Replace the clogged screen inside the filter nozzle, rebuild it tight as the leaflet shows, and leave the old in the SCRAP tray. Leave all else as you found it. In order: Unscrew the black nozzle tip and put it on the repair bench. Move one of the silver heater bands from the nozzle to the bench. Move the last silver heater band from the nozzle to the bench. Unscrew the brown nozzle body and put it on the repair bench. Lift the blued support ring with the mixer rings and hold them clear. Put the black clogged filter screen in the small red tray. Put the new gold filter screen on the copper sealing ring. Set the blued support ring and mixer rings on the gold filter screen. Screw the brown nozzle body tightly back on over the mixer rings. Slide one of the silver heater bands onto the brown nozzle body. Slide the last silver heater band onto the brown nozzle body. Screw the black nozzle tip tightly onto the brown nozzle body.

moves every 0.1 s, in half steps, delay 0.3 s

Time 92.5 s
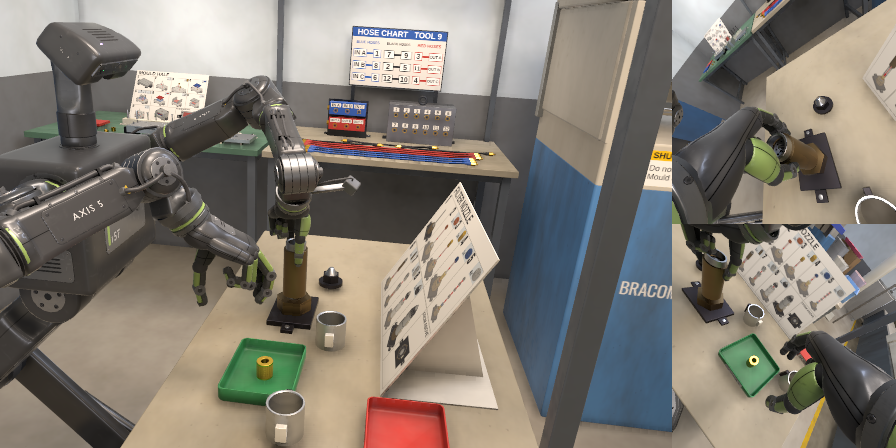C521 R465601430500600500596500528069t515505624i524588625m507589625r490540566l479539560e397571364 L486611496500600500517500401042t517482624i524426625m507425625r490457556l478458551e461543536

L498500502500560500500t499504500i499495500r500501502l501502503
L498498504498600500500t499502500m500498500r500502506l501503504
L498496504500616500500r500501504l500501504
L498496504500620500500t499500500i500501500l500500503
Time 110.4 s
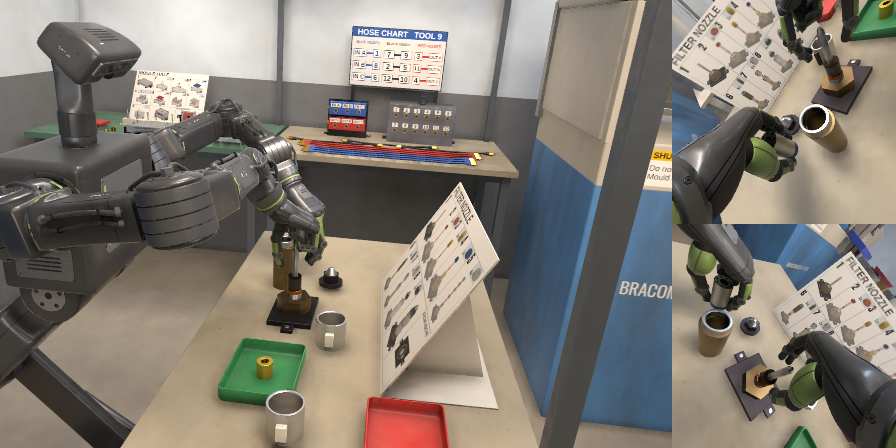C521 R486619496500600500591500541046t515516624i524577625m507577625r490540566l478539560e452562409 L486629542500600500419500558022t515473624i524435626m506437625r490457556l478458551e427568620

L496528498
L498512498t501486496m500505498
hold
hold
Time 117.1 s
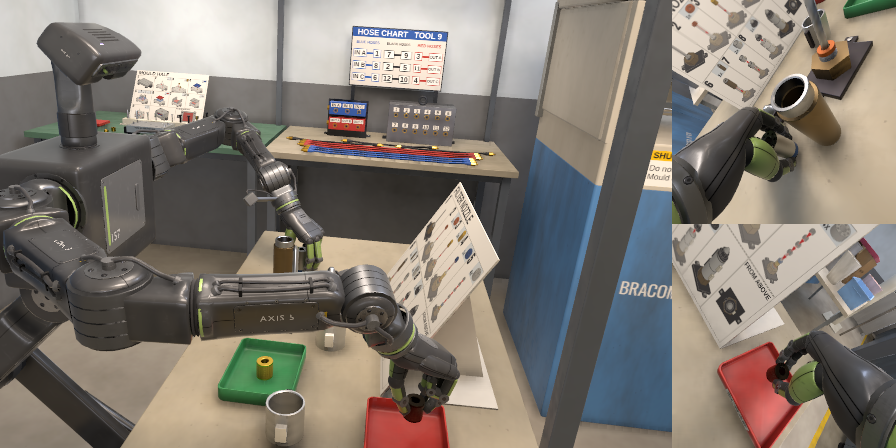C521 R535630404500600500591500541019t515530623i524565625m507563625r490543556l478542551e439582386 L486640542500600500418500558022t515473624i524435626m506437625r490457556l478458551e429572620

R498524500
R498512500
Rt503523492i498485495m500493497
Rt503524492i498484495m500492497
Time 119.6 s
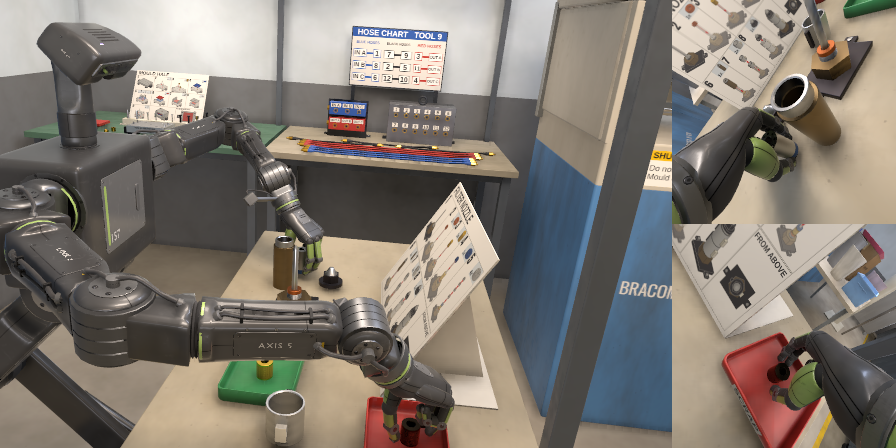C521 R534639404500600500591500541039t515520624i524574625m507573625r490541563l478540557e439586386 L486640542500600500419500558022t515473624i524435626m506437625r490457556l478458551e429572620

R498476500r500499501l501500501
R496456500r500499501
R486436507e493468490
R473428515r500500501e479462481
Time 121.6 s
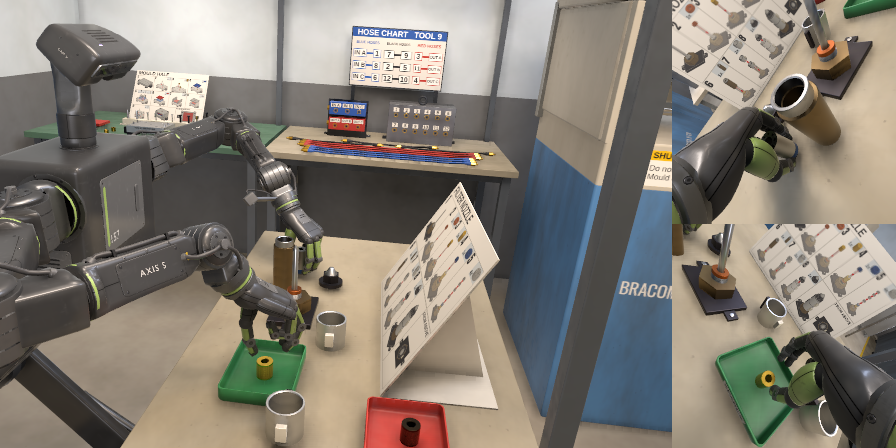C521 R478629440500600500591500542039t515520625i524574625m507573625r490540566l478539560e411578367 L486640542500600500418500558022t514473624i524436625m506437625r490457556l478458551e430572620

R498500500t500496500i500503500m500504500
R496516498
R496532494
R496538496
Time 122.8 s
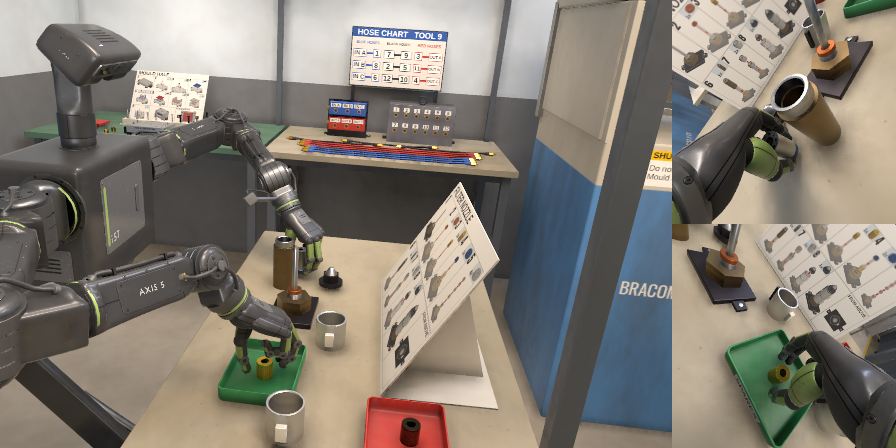C521 R477638440500600500591500542046t515516625i524577625m507577625r490540566l478539560e411582367 L486640542500600500418500558022t514473625i523435626m506437625r490457556l478458551e429573620

Rt501505499i499498500m500498499
R498498498t502517495i499492498m499492497r500500498l501501498 Lt502488497
Rt503529488i498486495m499486494r500500497l501500497 Lt502486497
Rt504536483i498480493m499481492l501500497 Lt503485496i498510497m500504499
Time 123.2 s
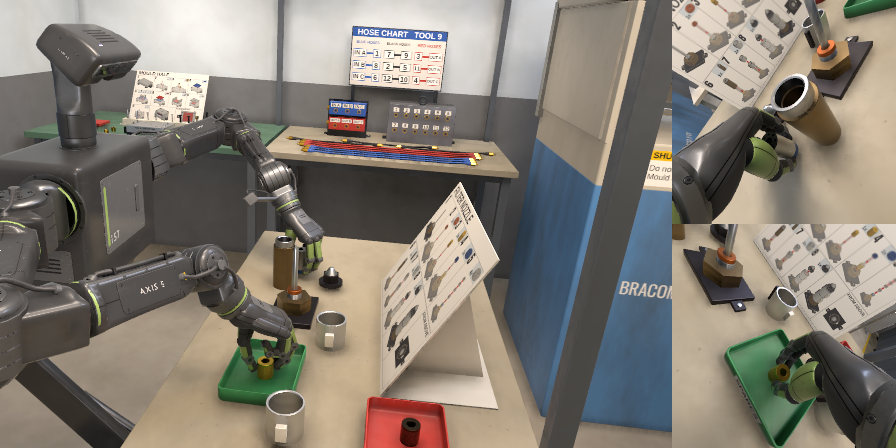C521 R477638440500600500592500540024t515528625i524566626m507567626r490540566l478539560e411582367 L486640542500600500418500558022t514473624i524436625m506437625r490457556l478458551e430573620

R498498500500498500500i497480493r500500497l501500497
Rt503534484m500481492r500500497
Rt503532485m500482492l501500498 Lt502486496
R498496500t502530487i497482494m499483493r500500497l500500498
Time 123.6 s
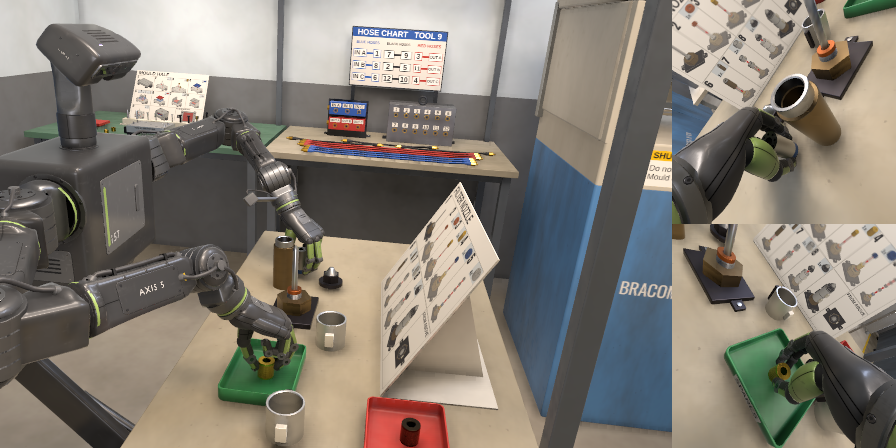C521 R477638439500600500591500541019t516532623i525565625m506566625r490540563l479539557e411582367 L486640542500600500419500558022t515473624i524435625m506437625r490457556l478458551e430573620

R496480500t502528488i497484495m499485494l500500498 Lt501487496i499510497
R496460500t501525490i498486495m499486494r500501497l500500498
R498438500500498498500t501523491i498487495m500488495r500501497l500501498
R498420500t500521492i498488496e496468498 Lt502485496
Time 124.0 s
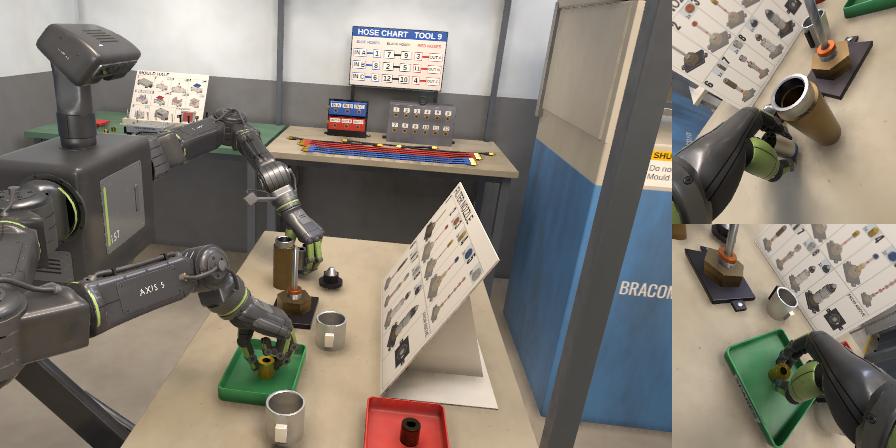C521 R477636439500600500591500541019t516532624i524565625m506566625r490540560l479539554e411581367 L486640542500600500418500558022t515473624i524435625m506437625r490457556l478458551e429573620

R498406506t500520493i498489497m500489496r500501498l500501499e506458506 Lt503483496i498511497m500505498
R501402516l500501499 Lt503483495m500506497
R502408534t501522492i498488496m500488495r500501499 Li497512496
R507412554r499502499l500501499 Lt502485496m500505498
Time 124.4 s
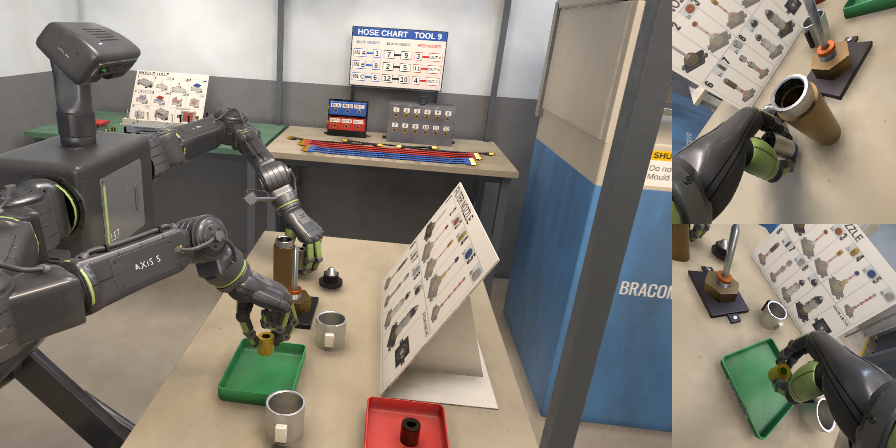C521 R477620440501600500591499542019t515531624i524565625m506566625r490541557l479540552e410575367 L486639541500600500419500558022t514473624i524435625m506437626r490457556l478458551e430572620

R510432574
R513452589t502524491i498488496 L498496500498500500500
R511472600t502525490i498487496m500487495 Lt502483495
R511484602e576462576
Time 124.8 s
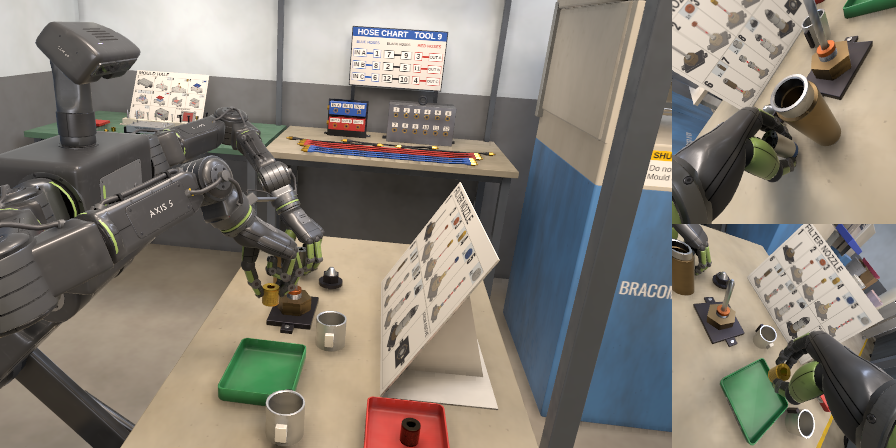C521 R479603451500600500591500542019t515531624i524564625m506565625r490543556l478541551e421567373 L486640542500600501419500558022t515473624i523435625m506437625r490457556l478458551e430572620

R513492603i497487496
R513494601500500500500
R513494597
R511492592
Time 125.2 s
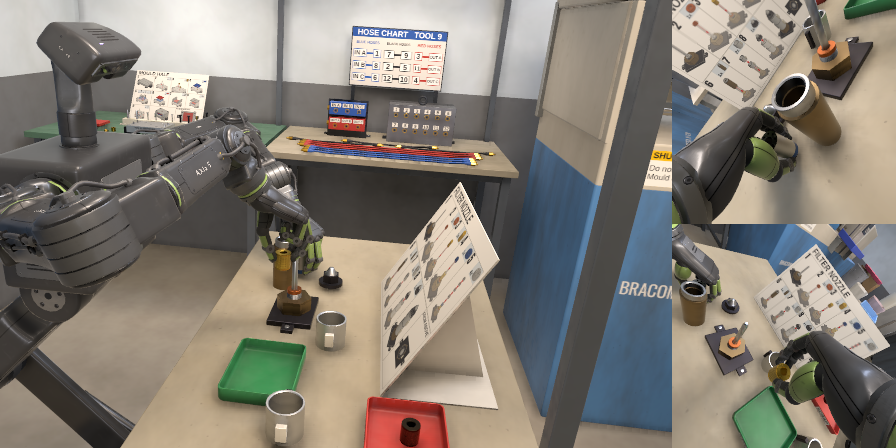C521 R482599473500600500591500542019t515531624i525565625m506566625r490543556l478542551e438559389 L486640542500600500418500558022t514473624i523435625m506437625r490457556l478458551e429572620

R508494572t501524491e534482568
R504494548
R501496522
hold
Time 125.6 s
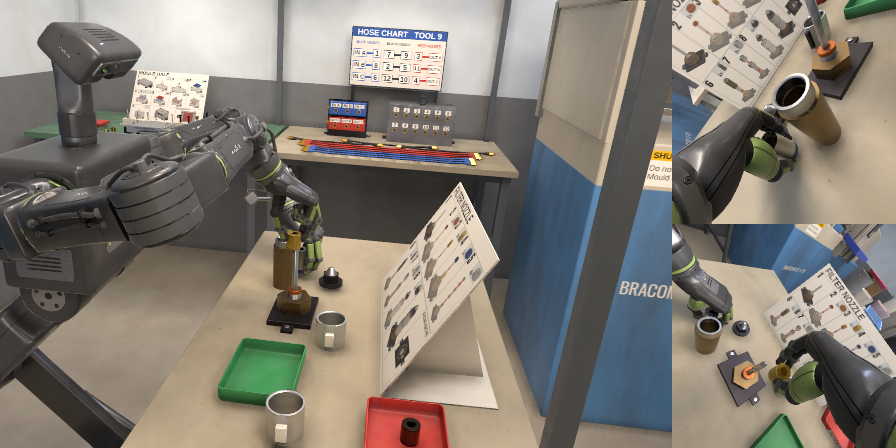C521 R485598493499600500591501542019t515531624i524565625m506566625r490543556l478542551e448555406 L487640542500600500418500558022t514473624i523435625m506437625r490457556l478458551e429572620

hold
Rt502523492i498488496
hold
hold
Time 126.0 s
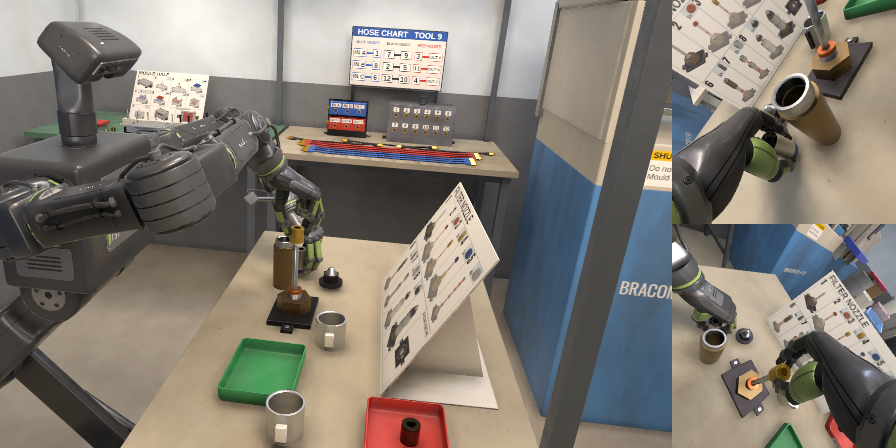C521 R486598496500600500591500542019t514531624i524565625m506566625r489543556l478542551e450554409 L486640542500600500419500558022t514473624i523435625m506437625r490457556l478458551e429572620

R496510498
R496520498
R498526498
R498524498
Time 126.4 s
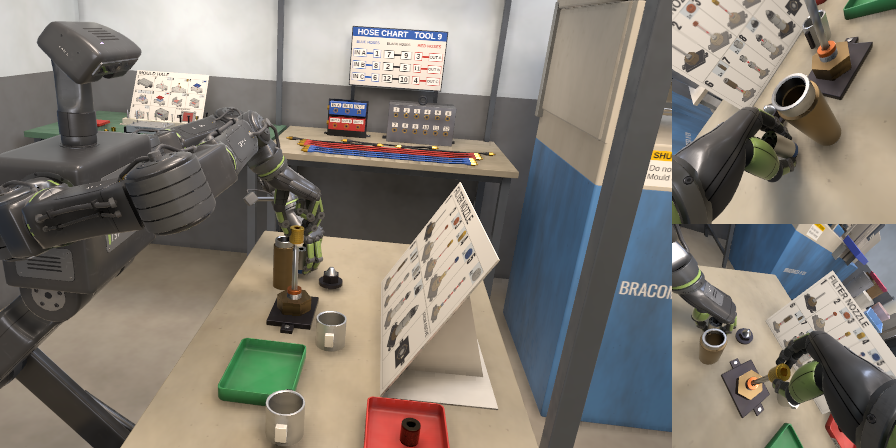C521 R486599496500600500591500542020t515531624i524565625m506565625r489543556l478542551e450555409 L486640542500600500419500558022t514473624i523435625m506437625r490457556l478458551e429572620

R498514498t502523492m499488495
hold
hold
hold
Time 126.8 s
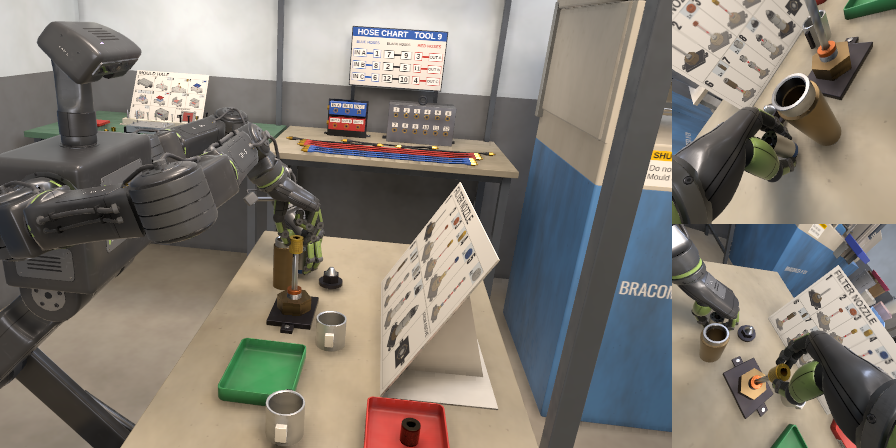C521 R486604496500600500591500542020t515531624i524565625m506565625r489543556l478542551e451558409 L486640542500600500418500558022t514473624i523435625m506437625r490457556l478458551e429572620

hold
R498498496 Lt501484495
hold
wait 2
R498514498 Lt503481495i499512496m500506498
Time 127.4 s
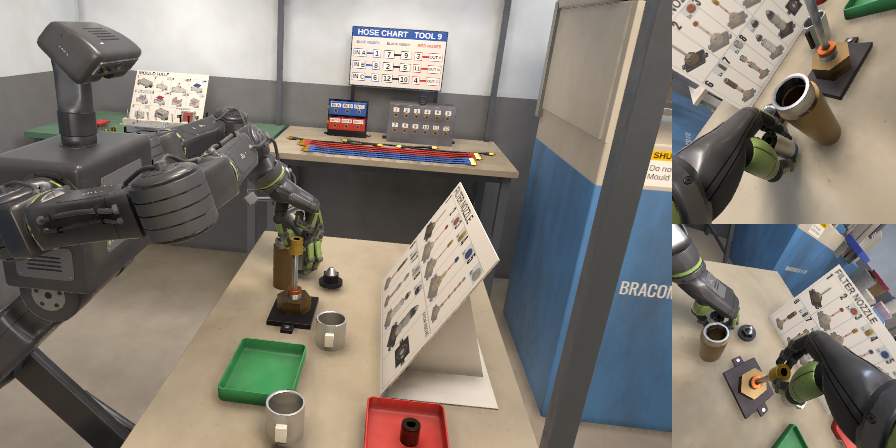C521 R486604496500600500591500542019t515531624i524565625m505565625r489543556l478542551e451558409 L486640542500600500419500558022t514473624i523435625m506437625r490457556l478458551e429572620

R498532498
R498554496
R498568496
R498564496e508532504 Lt503483495
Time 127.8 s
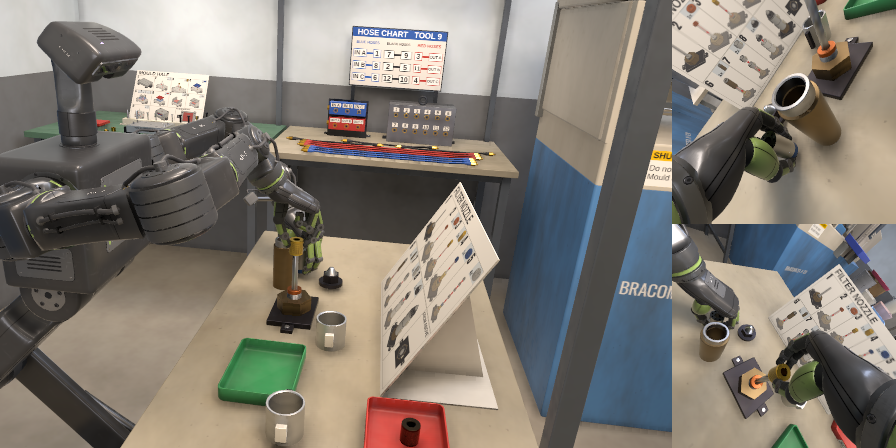C521 R486606496500600500591500542019t515531624i524565625m505565625r489543556l478542551e451560409 L486640542500600500419500558021t513473624i524436625m506437625r490457556l478458551e429572620

R498550498e506522504 Lt503484496i498511497m500505498
R498538498t500523492e504518502 Lt503485496
R498528498 Lt503486496
R498514498 Li498511497
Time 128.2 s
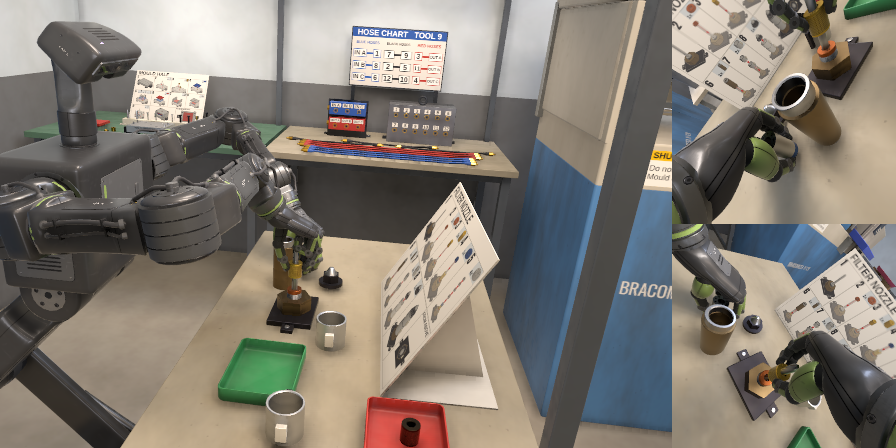C521 R486620496500600500591500542019t515531624i524565625m505565624r489543556l478542551e453566409 L486640542500600500418500558021t513472624i524435625m506437625r490457556l478458551e429572620

Lt502487497i498510497m501504499
hold
hold
Rt500512496i499494498m500494498 Lt502487497m500503498
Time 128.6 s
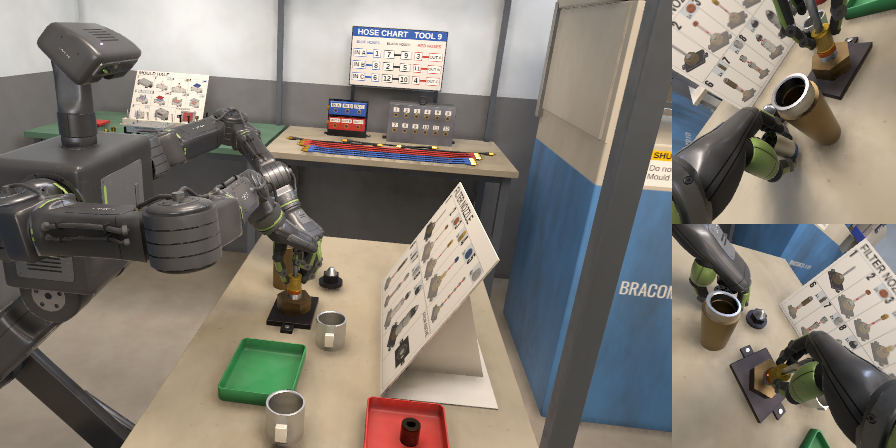C521 R486624496500600500591500542019t514530624i524564625m505565624r489543556l478542551e453568409 L486640542500600500419500558022t514473624i524435626m506437625r490457556l478458551e429572620

R498500496t500501500i500500501m500499500 Lt502488497i498509497
Rt500498500i500502500m500502500 L498486498
R498498496t500496500i500504500m500504500 L498472498t502487497m500503499
Rt500491500i500508500m500509500r500499502l500499501 L498454498t502484496i499511497m500504499
